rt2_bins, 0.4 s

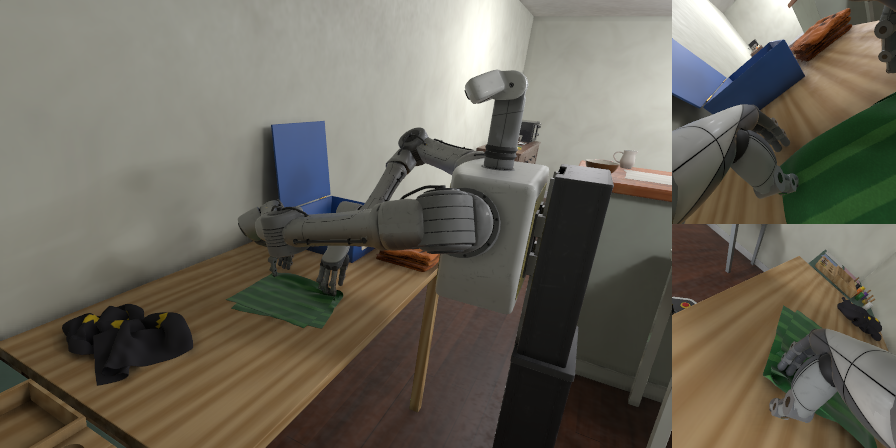R 491 -134 806, 0 -12 -99, 1 99 -12, 45, tips 14 20 134, 25 81 136, 6 82 135, -11 82 131. L 707 -136 806, 0 -11 -99, 0 99 -11, 44, tips 14 -21 134, 24 -81 136, 6 -81 135, -11 -82 131. Base. Camera -95 1010 1426, 44 -84 -31, -87 -49 7

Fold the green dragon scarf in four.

0 128 121 130 117 128 128 146 128 128 128 128 128 128 128 128 128 128 128 128 128 121 130 116 129 128 145 128 128 128 128 128 128 128 128 128 128 128 128 128 128 128
